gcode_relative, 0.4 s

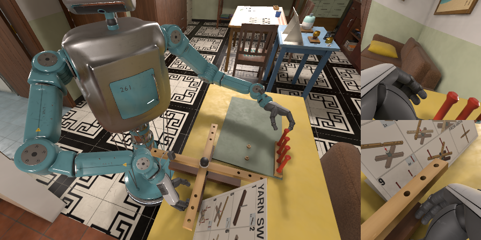R 536 -39 40, 13 71 -69, 80 -49 -35, 39, tips 15 20 124, 21 74 125, 4 74 125. L 581 468 91, 63 -67 -40, -73 -68 0, 39, tips 15 -20 124, 21 -73 125, 4 -74 125. Base. Camera 759 -207 678, -60 41 -69, 59 81 -4

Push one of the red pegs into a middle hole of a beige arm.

T1 G91 G1 X0.0 Y0.0 Z0.0 A0.0 B0.0 C0.0 S43.9
T1 M100 (index) 0.3 1.4 1.5
T2 G91 G1 X8.4 Y-8.9 Z-6.5 A0.0 B0.0 C0.0 S29.3
T2 M100 (thumb) -0.7 -5.1 0.0
T2 M100 (index) 0.0 5.0 0.0
T2 M100 (middle) 0.9 3.4 0.1
